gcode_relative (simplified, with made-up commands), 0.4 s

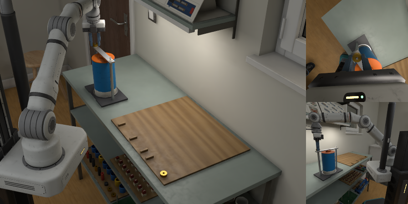R 21 688 259, 0 1 -100, 95 31 0, 27. Base. Camera 764 -1030 1099, -20 81 -54, 97 25 0

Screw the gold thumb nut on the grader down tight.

G91 G1 X-0.1 Y0.1 Z0.0 A-0.4 B-0.5 C-0.1 S42.0
